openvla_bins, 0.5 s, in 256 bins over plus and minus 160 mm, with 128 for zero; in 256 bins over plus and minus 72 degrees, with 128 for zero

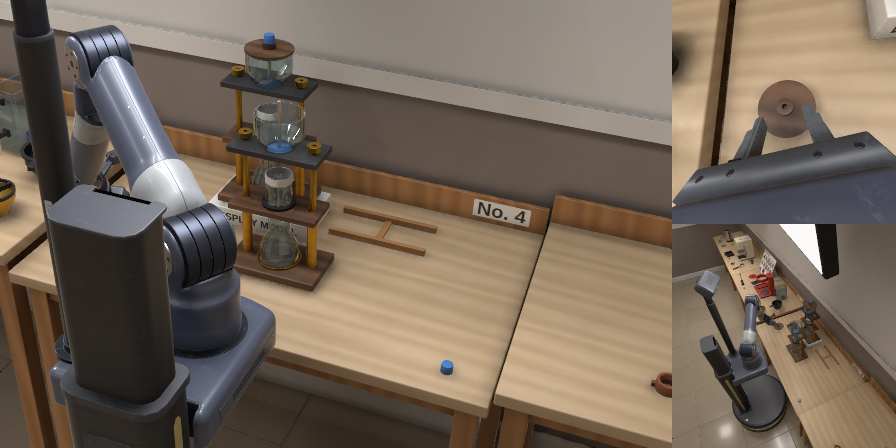R -497 -22 1965, 4 34 94, 99 9 -8, 54. Base. Camera 1878, 4 -84 -55

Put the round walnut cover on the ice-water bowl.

129 132 141 128 128 128 125 128 128 128
